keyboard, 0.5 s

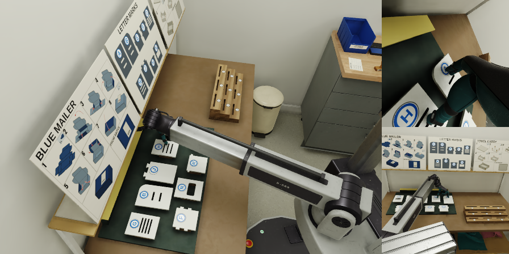R -88 1089 927, 29 95 -7, 2 7 100, 93, tips 15 -10 122, 23 104 119, 7 105 122, -8 32 78, -18 32 70. Base. Camera 1139, 2 75 67, 100 -3 0

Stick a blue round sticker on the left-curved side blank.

> d2 r4 w1 k1 j7 index 2 0 0
